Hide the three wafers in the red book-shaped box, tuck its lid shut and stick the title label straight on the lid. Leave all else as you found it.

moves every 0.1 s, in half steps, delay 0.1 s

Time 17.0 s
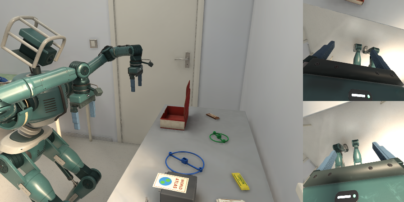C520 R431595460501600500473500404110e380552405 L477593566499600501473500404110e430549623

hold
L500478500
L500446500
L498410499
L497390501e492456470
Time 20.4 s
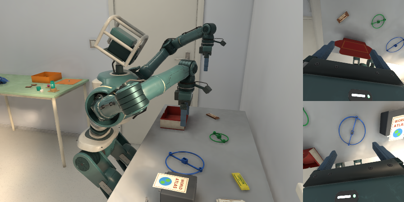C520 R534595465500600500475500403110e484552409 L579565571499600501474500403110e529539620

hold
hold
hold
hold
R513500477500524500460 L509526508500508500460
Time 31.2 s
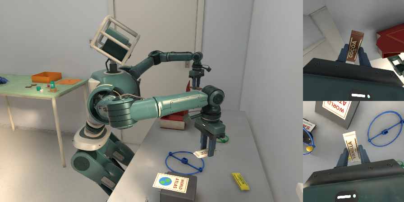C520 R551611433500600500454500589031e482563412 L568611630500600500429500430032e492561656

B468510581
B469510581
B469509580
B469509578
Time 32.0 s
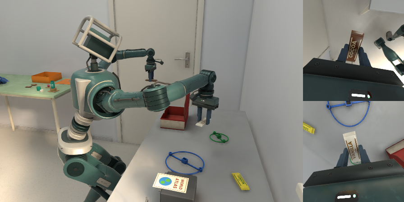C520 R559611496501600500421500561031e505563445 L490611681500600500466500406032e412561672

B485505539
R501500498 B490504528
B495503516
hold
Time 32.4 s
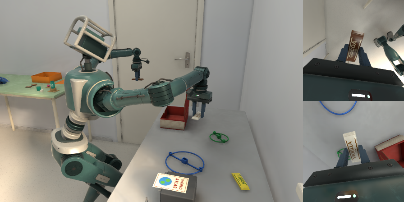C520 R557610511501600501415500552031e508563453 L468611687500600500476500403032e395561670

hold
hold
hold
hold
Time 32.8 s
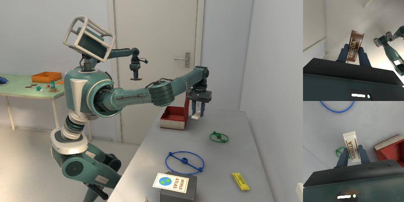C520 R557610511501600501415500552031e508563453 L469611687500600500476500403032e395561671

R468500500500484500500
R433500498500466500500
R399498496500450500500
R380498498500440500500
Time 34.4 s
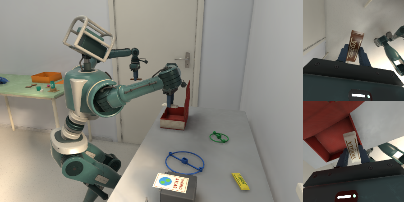C520 R527618561500600499464499407031e520557488 L468611687500600500476500403032e395561671

R507528525502482501500
R503510509
hold
hold
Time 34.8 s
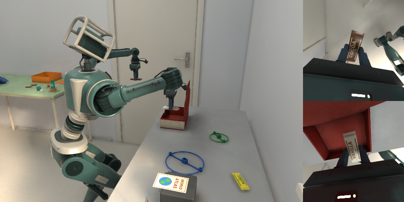C520 R528623566499600500475500403031e521559491 L468611687500600500476500403032e395561671

R519530486501500498500
R537560474
R533586474
R516592487
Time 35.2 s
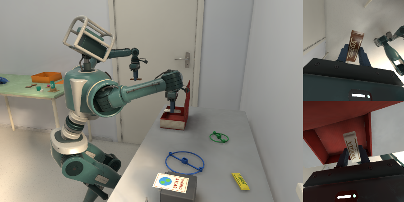C520 R533631563500600500475500403031e522564488 L468611687500600500476500403032e395561671

R505584496
R501570498500500500511
R500538500
R500512500
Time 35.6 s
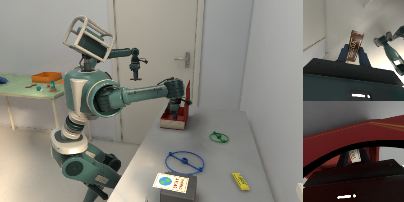C520 R534647561500600500475500403037e524571490 L468611687500600500476500403032e395561671

hold
R500500500
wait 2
R500466500e495476497
R500430500
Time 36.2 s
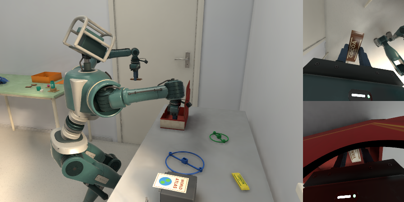C520 R534645562500600500475500403042e524569489 L468611687500600500476500403032e395561671

R500406500
R497402491498502499510
R484414460498508499500
R470436424497516498500
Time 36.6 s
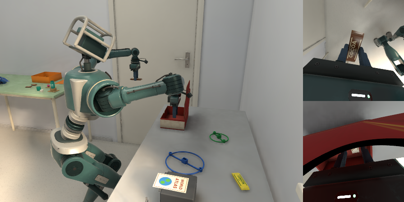C520 R533628560501600500474500404048e521561484 L468611687500600500476500403032e395561671

R462464393495526497500
R456488380495532497500e461502391
R452500372495534497500
R455500372495532497500
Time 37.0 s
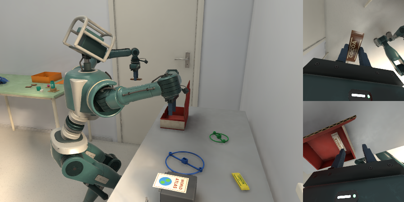C520 R524621535504600497454499411052e513561462 L468611687500600500476500403032e395561671

R468502366492532497500
R488502366492534497500
R516502368492534497500
R543502374493534495500
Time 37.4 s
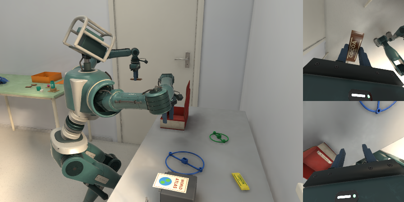C520 R521621511505600493436498423052e499574440 L468611687500600500476500403032e395561671

R569502382493532495500
R585502391492532497500
R592502398492530497500
R595502400493530495500
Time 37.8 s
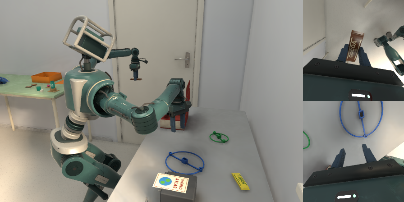C520 R535621487505599488420497440052e491582433 L468611687500600500476500403032e395561671

R596504399493530495500
R599502398493530495500
R598502400493530495500
R599502398492530494500e527474524
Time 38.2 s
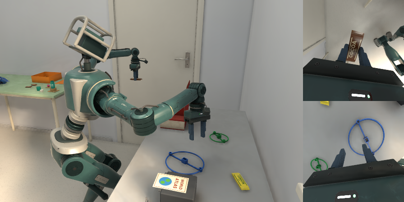C520 R557621465504599483408497461052e493581434 L468611687500600500476500403032e395561671

R598502400492530494500e534466531
R597504402493530493500e545462541
R593512404492530494500
R582522413493526495500
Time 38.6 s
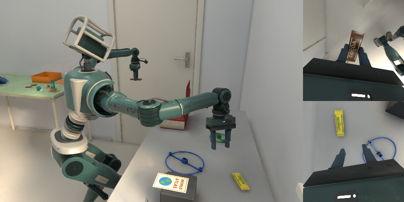C520 R575622447503598479402498479052e502574442 L468611687500600500476500403032e395561671

R565532431493522495500
R545540453495516494500
R528534473495510497500
R514518487497504498500
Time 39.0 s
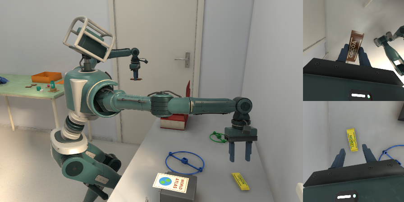C520 R586630435501597476400500494052e510574453 L468611687500600500476500403032e395561671

hold
hold
R497524493500500500500
R495548489
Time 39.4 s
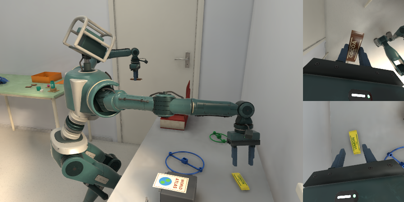C520 R587632434502597476400500494052e511575453 L468611687500600500476500403032e395561671

R495564489
R496564495
R497556498
R499544497
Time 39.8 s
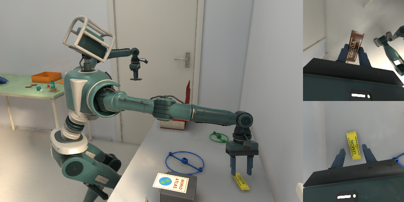C520 R586645433502597475400500494052e511580452 L468611687500600500476500403032e395561671

R500524500
hold
hold
R499500497500500500477
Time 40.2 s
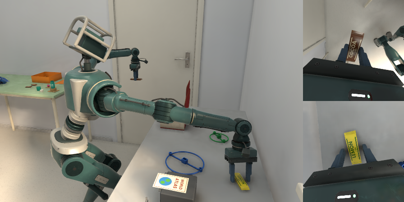C520 R586648433502597476400500494052e511581453 L468611687500600500476500403032e395561671

hold
R500500500
hold
hold
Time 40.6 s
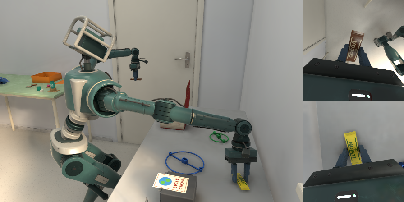C520 R586648433502597476400500494031e511581453 L468611687500600500476500403032e395561671

hold
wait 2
R500466500
R498432503
R486408517502494501500
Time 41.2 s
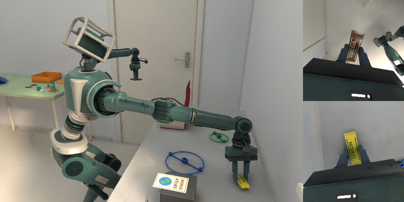C520 R586639433502597476400500494031e510579451 L468611687500600500476500403032e395561671

R470408533502486501500
R452420552500480500500
R436440568500480500500
R423462580500476500500
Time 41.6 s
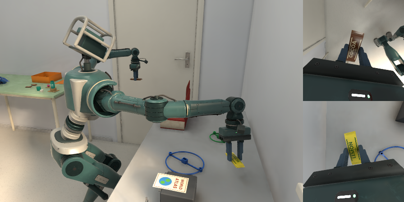C520 R577624442505597476402501482031e500576441 L468611687500600500476500403032e395561671

R414478589502470501500
R410490596501470503500
R409498597501472503500
R407502596501472503500
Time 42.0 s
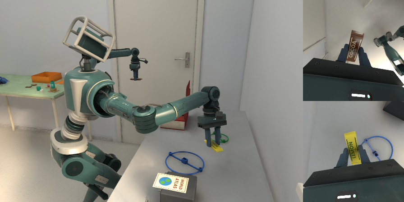C520 R559621461510597477407501462031e491582433 L468611687500600500476500403032e395561671

R407502596502472501500
R408502595502474501500
R406502598502474504500
R409502597502474504500
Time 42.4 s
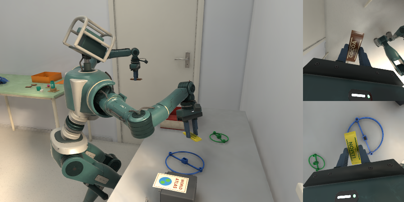C520 R538621483515597480418501443031e489584431 L468611687500600500476500403032e395561671

R410502598501472503500
R417502603501472503500
R427502613501472503500e560442551
R449504620501472503500e573426574
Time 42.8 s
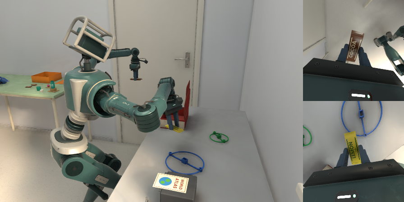C520 R523621502518597483429501430031e497577438 L468611687500600500476500403032e395561671

R469504627501470503500e578422598
R492504631501470503500e575432613
R510504633502472504500
R522504634502472504500
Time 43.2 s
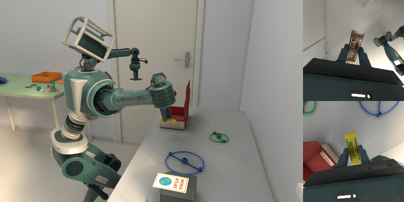C520 R521621531521597487447500415031e512562460 L468611687500600500476500403032e395561671

R528504636502472501500
R531506635502472501500
R530506632502474501500e524486621
R529506627502474501500
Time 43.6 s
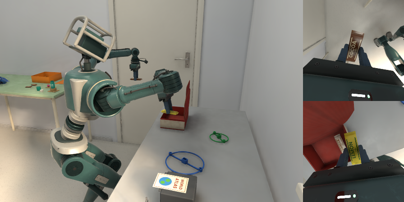C520 R526622555523597490462500408031e520558485 L468611687500600500476500403032e395561671

R527504616502476501500
R519504588502482501500
R512504560502488501500
R504504529
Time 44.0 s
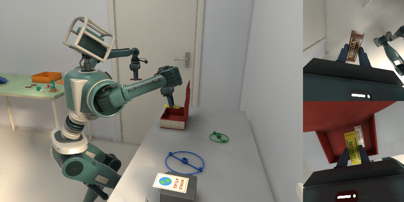C520 R531622573524597493474500403031e521558502 L468611687500600500476500403032e395561671

hold
hold
hold
R519532501
R535566502500502500500
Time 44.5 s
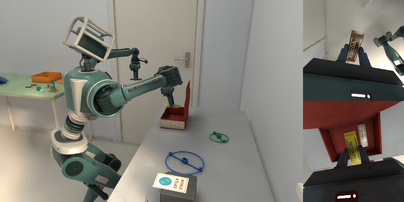C520 R531622574524597494475500403031e521560503 L468611687500600500476500403032e395561671

R533592501
R517594500
R504584501
R500568500500500500511
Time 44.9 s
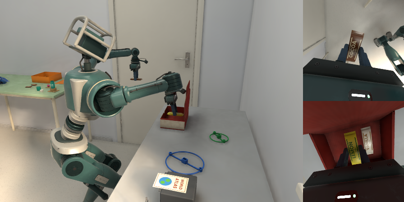C520 R536643575523597494474500403031e523569505 L468611687500600500476500403032e395561671

R500538500
hold
R500500500
hold
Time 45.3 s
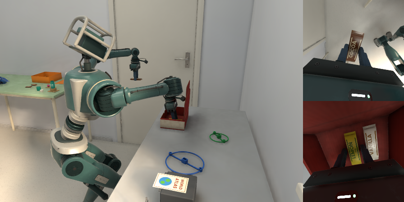C520 R536647575523597494474500403042e524572506 L468611687500600500476500403032e395561671

hold
R500468500e496476495 L510504475500492500500
R500436500 L523508445500482500500
R499412497 L535512415500474500500
R497410491502502501500 L540514399500468500500
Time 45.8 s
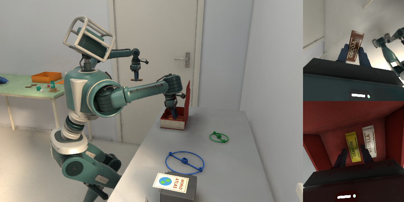C520 R536637574523597494474500403042e523566504 L472612677500600500487500401032e398560670

R486412464504508508500 L544516390498464499500e542480488
R475424434505516513500 L545516385498462499500e550476484
R466436408506520519500 L546516384500462500500e558476479
R461444398508522520500 L545518385500462500500e563480475
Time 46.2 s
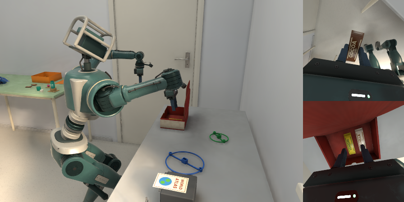C520 R533622565517598495467501406042e521560490 L481615657500600500510501400032e408555667

R459448397508524520500 L542516393498464499500e563482473
R463454406506522519500 L536514408498470499500e555486473
R471464429504516515500 L528510432498478499500e545490477
R481478453502510511500 L517506458498486499500e527494485
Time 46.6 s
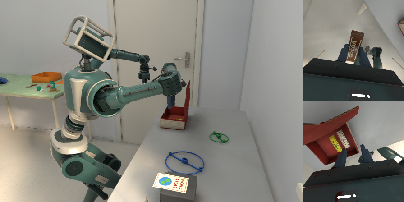C520 R525611545503600500453501412042e516560468 L489619636500600501533501405032e420552661

R490490479501506506500 L508502481
R497498493
L500500500500500500500
hold
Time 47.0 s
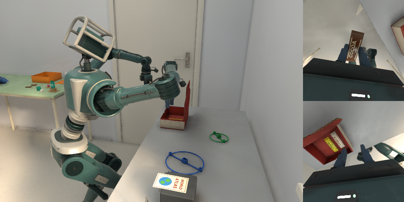C520 R524609541500600501450501414042e515561465 L490619633500600500537500407032e422552660

R500500500 B500500499
B501501493
B502504482
B503507468
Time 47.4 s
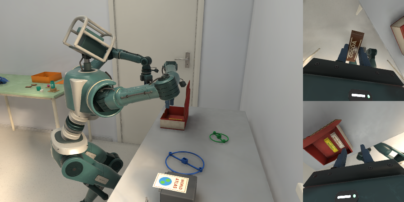C520 R524609539500600500448500415042e513561464 L492619631500600500535500406032e424552661

B504510455
B505513444
B507515435
B507516428
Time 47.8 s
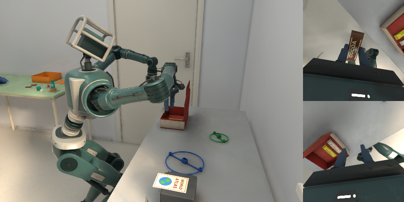C520 R521609525500600500433501425042e499561454 L507619621500600500517500402032e442552662

B508517423
B508517421
B508517421
B508517423
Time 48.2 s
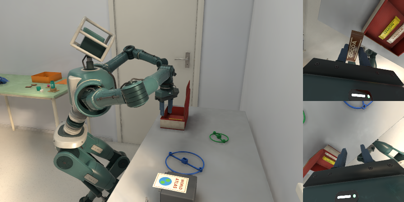C520 R515609509500600500420501440042e477561444 L521619607500600500498500400032e468552659

B507516429
B506514437
B505511448
B504509458
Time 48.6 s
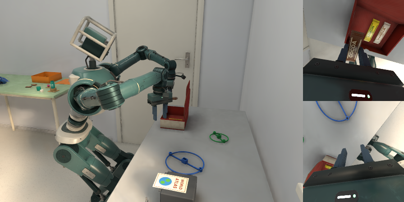C520 R506609495501600500409501458042e458561439 L531619590500600500477500403032e489552653

B503506471
B502503486
hold
hold
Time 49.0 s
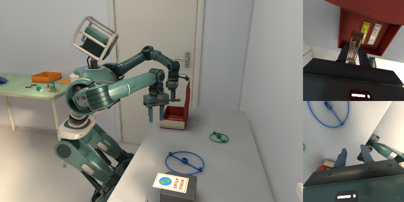C520 R504609493500600500408501461042e452561438 L533619586500600500474500404032e495552650

hold
hold
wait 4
L513526499
L527554499
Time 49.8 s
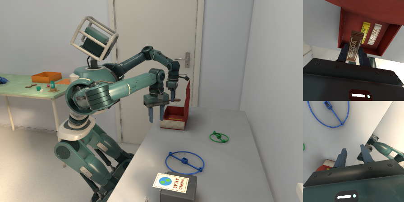C520 R504609493500600500408501461042e452561438 L534621587500600500474500404032e495553650

L534580499
L532588500e524540483
L520590499e520538485
L508584498e517538490
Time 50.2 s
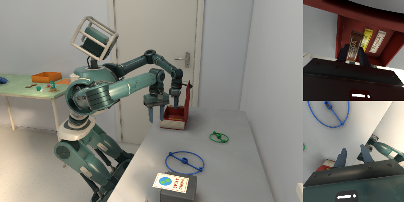C520 R504609493500600500408500461042e452561438 L539636587500600500474500404032e500561646

L503570499e512532494
L500552500498500499510e509522494
L500530500
L500510500500500500500
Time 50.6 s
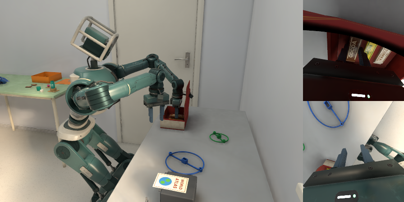C520 R504609493500600500408501461042e452561438 L540650587500600500473500404042e502566645

hold
hold
hold
R500496500 L500496500
R500486500e500486500 L500484500e499486502
